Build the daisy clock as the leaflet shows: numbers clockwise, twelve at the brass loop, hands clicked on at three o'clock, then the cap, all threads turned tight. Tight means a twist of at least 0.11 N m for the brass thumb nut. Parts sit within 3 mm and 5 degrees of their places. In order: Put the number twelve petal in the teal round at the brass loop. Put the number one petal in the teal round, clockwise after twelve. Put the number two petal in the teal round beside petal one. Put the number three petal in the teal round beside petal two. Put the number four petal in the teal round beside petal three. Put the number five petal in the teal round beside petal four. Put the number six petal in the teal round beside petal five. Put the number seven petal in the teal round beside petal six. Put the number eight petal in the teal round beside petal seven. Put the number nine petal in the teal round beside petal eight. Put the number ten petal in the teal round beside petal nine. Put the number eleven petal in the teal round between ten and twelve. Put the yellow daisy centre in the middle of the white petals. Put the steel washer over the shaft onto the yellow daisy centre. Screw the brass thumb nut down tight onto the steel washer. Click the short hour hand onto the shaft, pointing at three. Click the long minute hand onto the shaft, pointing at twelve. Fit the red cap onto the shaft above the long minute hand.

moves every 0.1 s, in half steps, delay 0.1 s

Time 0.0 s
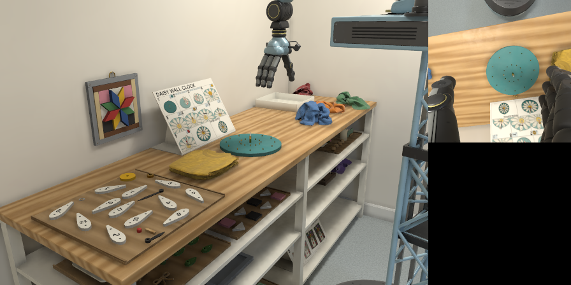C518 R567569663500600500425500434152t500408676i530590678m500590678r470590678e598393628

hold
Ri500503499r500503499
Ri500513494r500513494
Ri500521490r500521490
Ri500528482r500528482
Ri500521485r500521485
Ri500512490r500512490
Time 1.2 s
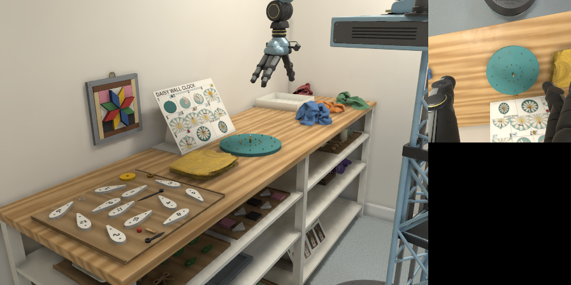C518 R567569663500600500425500434152t500407676i530623659m500590678r470623659e598393628

R515496491500538500500t500510500m500490500
R522494486500560500500t500511500m500489500
R523492484500576500500t500510499m500489499
R523492484500584500500t500508499m500489499
R523494487500586500500t500507499m500490499
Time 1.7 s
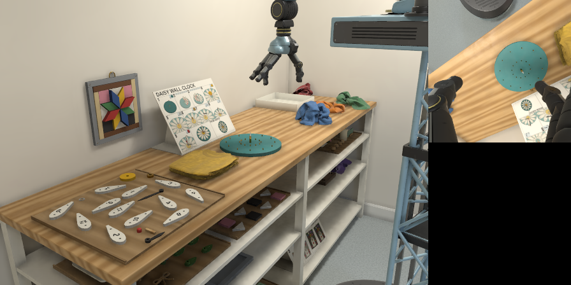C518 R572567660500600500401500484126t500423676i530625657m500572678r470625657e596390623

R522496486499584498500t500506500m500490500
R519496488499584498500t500507500m500489500
R519494488500584500500t500508500m500488500
R519494488500584500500t500508500m500488500
R517494489500584500500t500509500m500488500
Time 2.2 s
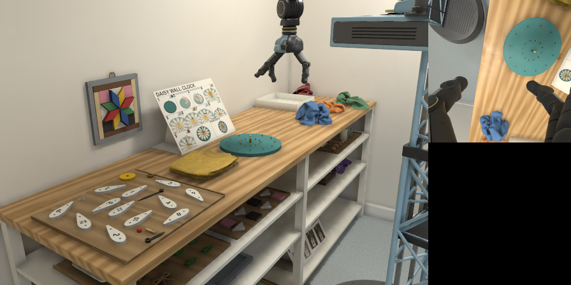C518 R576566657500600500414500551104t500431676i530625657m500558678r470625657e592388619

R517496489500584500500t500509500m500488498e473496475
R517496489500582500500t500509500m500488492
R517496489499582498500t500509500m500488488
R519494488499584498500t500509500m500489485
R519496488500584500500t500509500m500490489
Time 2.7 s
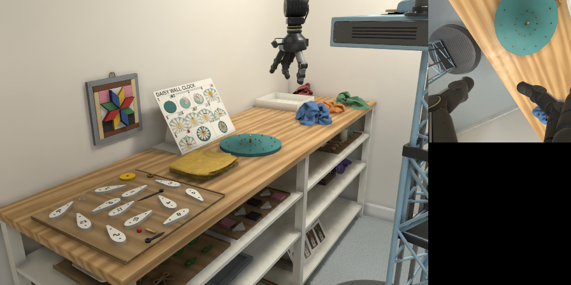C518 R581565654500600500481500598070t500444676i530625657m500537666r470625657e585387612

R517496489500584500500t500510497m500497494
R520496490500584500500t500511492m500497498
R519494488499584498500t500512487m500497500
R519494485499584498500t500511484
R520494487500584500500t500510488
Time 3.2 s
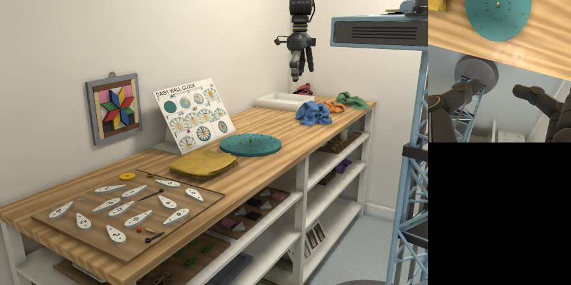C518 R586563651500600500555500584046t500461665i530625657m500530660r470625657e580387607

R525494486500582500500t500507497m500497499e477502477
R526494485500580500500t500503503i500497502m500488495r500497502
R522494486499566498500t500496501i500500499m500499500r500500499
R516496488499544498500t500499498i500501499m500502501r500501499
R511498494500524500500t500501497
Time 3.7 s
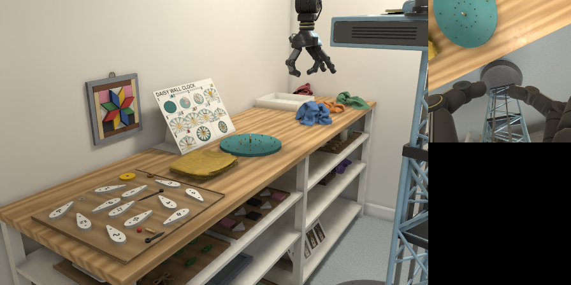C518 R591562647500600500593500538035t500465660i530623658m500524658r470623658e577387602

hold
hold
Rt500504499i500499501m500498499r500499501
Rt500502500m500501500
B500500502
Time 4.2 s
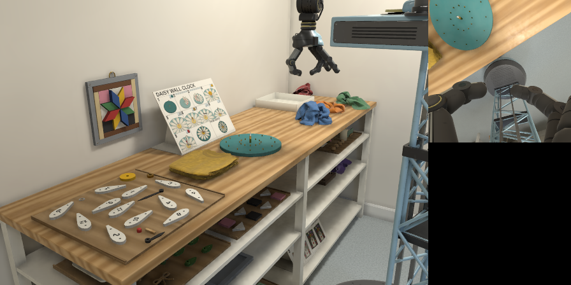C518 R592562647500600500595500532037t500468658i530625657m500528660r470625657e576387602

B500500506
B500500512
B500500519
B500500526
R499498498 B500500533
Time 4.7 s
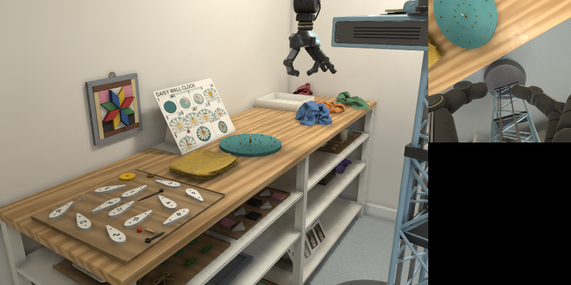C518 R588562644500600500593500536037t500469658i530624657m500529660r470624657e575387600

B500500538
R499500498 B500500544
B500500549
B500500555
B500500560
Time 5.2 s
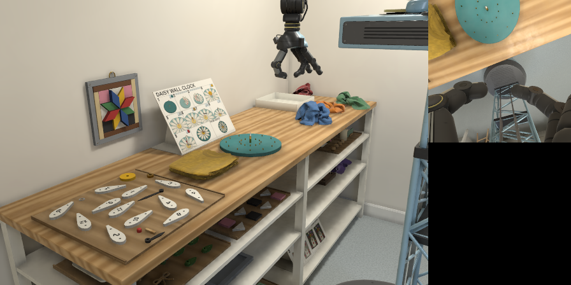C518 R572562633500600500587500549037t500469658i530624657m500529660r470624657e566387588

R499500498 B500500565
B500500568
B500500572
B500500575
B500500579
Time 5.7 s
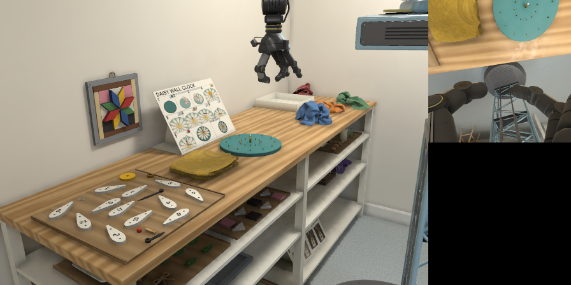C518 R552562611500600500573500569037t500469658i530624657m500529660r470624657e557387566

B500500581
B500500583
R500498500 B500500584
B500500585
B500500585
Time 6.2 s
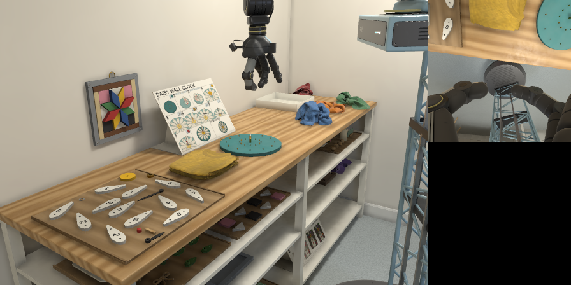C518 R535562578500600500550500587037t500469658i530624657m500529660r470624657e553387537

B500500585
B500500584
B500500583
B500500581
B500500579
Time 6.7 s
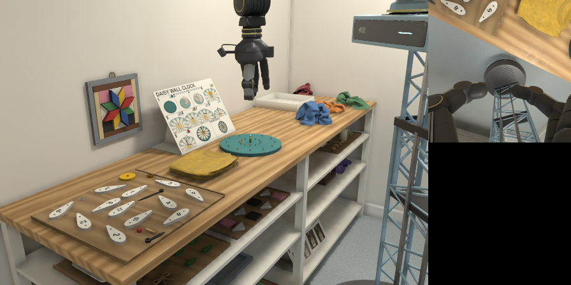C518 R528561540500600500522500598037t500469658i530624657m500529660r470624657e558387506

B500500577
B500500574
B500500570
B500500565
B500500561
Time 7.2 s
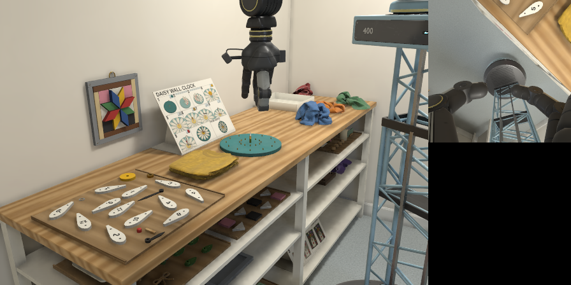C518 R532561507500600500495500600037t500469658i530624657m500529660r470624657e569387482

B500500557
B500500552
B500500546
B500500540
R500500503 B500500534
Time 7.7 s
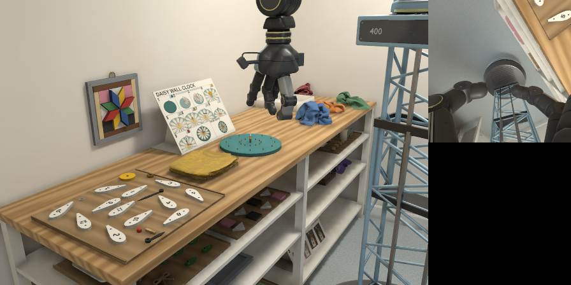C518 R539561485500600500476500597037t500469658i530624657m500529660r470624657e582387466

B500500528
R498500501 B500500521
R498500501 B500500515
B500500509
B502500503
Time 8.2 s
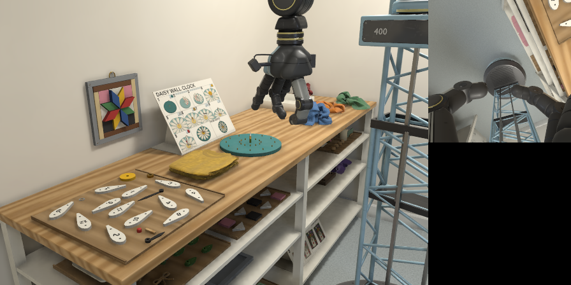C518 R544562476500600500468500595037t500469658i530624657m500529660r470624657e589387460

B510500500
R498500501 B522500499
B534500499
B545500499
B554500500
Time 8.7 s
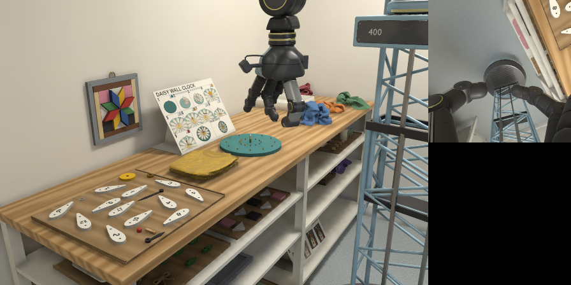C518 R536561469500600500468500595037t500469658i530624657m500529660r470624657e583386455

B562500500
B566500500
B569500499
B568500499
B566500500
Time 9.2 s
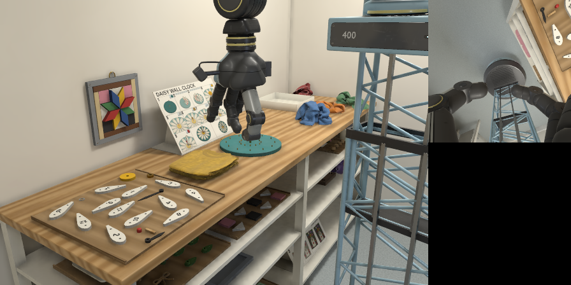C518 R512562447500600500469500595037t500469658i530624657m500529660r470624657e560387434

R500500500 B560500500
B553500500
B543500500
B533500500
B520500500
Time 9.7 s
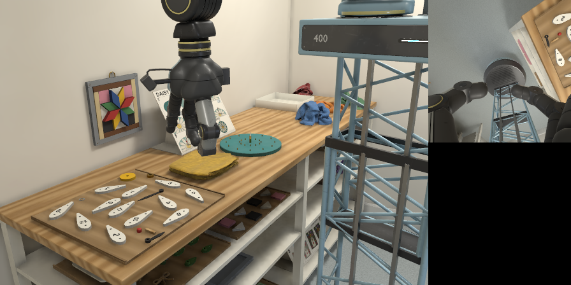C518 R491562429500600500468500595037t500469658i530624657m500529660r470624657e538387414

B508500499
B501500494
B499500487
B499500478
B500500469
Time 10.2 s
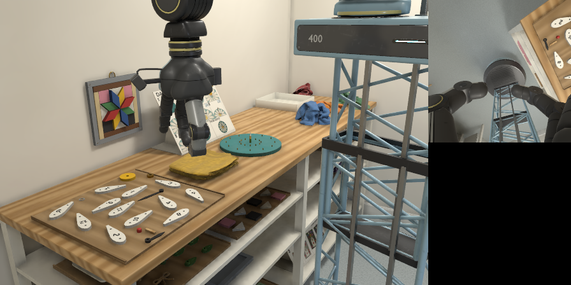C518 R488561430500600500471500596037t500469658i530624657m500529660r470624657e533387412

R500500503 B500500461
B500500454
B499500447
R499500501 B500500440
B500500434
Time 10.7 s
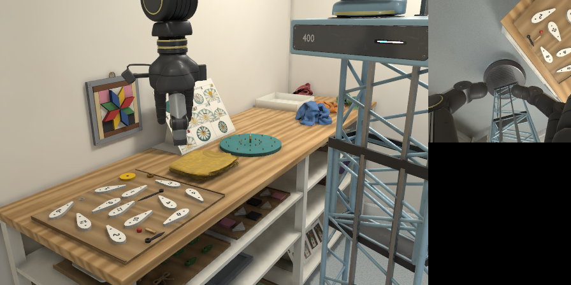C518 R480562448500600500486500599037t500469658i530624657m500529660r470624657e522387422

B500500429
R499500502 B500500425
B500500422
B500500419
B500500418
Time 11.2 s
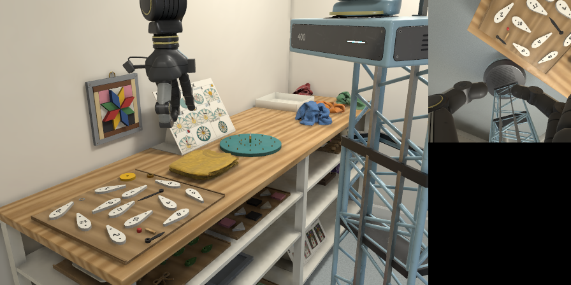C518 R473562481500600500512500599037t500469658i530624657m500529660r470624657e508387444

B500500417
B500500418
B500500419
B500500421
B500500424
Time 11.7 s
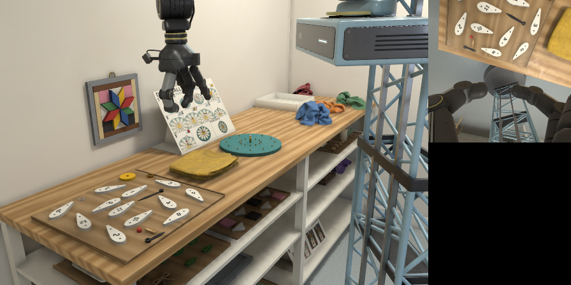C518 R476562518500600500541500591037t500469658i530624657m500529660r470624657e499387472

B500500429
B500500434
B500500439
B500500445
B500500453
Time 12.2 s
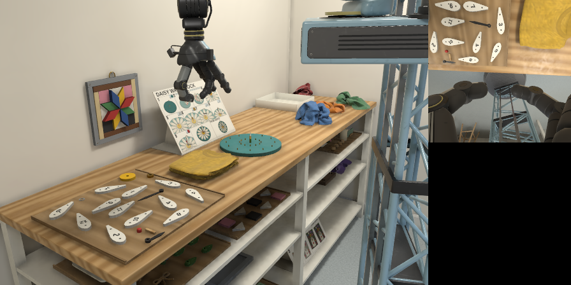C518 R487562546500600500561501579037t500469658i530624657m500529660r470624657e498387498

B500500460
R500500498 B500500468
B500500476
R500500498 B500500485
R499498496
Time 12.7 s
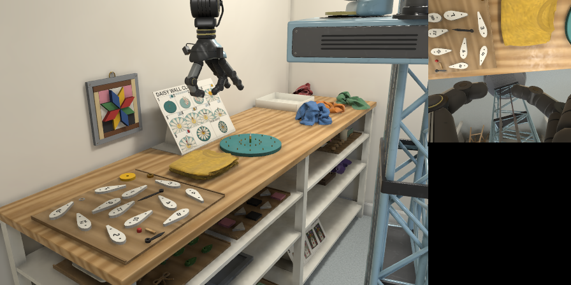C518 R495562559500600500570501571037t500469658i530624657m500529660r470624657e501387511

hold
hold
hold
hold
R500502500
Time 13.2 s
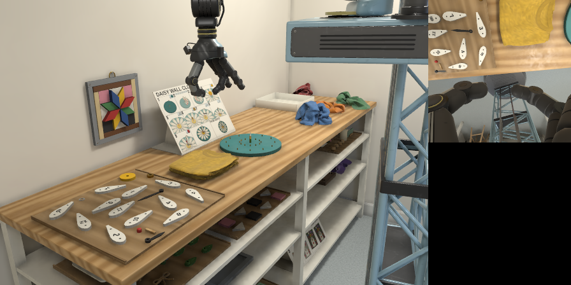C518 R495561559500600500571500571037t500469658i530624657m500529660r470624657e501387512

R500512500e500512500
R500526500e500526500
R500540500e500540502
R500550500e497546507
R500554500e496550509
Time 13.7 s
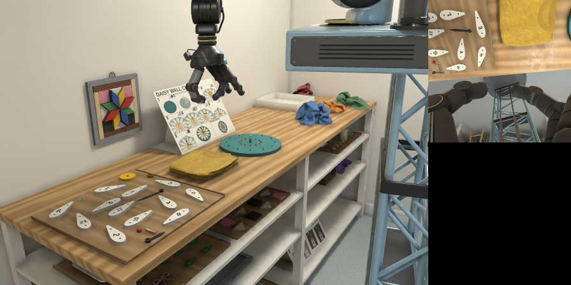C518 R495568559500600500571500571037t500469658i530624657m500529660r470624657e501391512

R500548500e499546504
R500542500e502542502
R502542500e502542500
R500542500e502544500
R500544500e500544500
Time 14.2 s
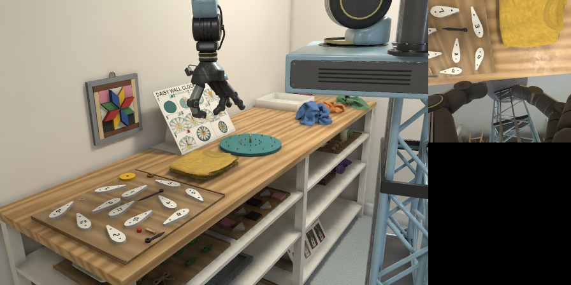C518 R495580559500600500571500571037t500469658i530624657m500529660r470624657e500403513

R500542500e500542500
R500540500e500542498
R500540500e502542500
R500542500e500542500
R500540500e502542498
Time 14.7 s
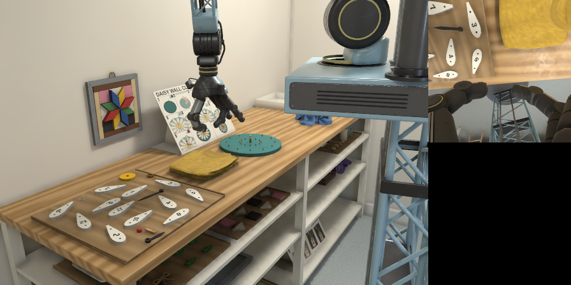C518 R495591559500600500571500571037t500469658i530624657m500529660r470624657e500414513

R500530500e506536489
R500516500e506522489
hold
hold
hold
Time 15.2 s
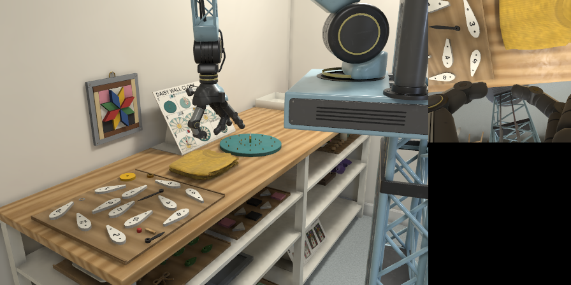C518 R495596559500600500571500571037t500469658i530624657m500529660r470624657e501421512

hold
R500502498
R490504492
R474508483
R448512465500502500500
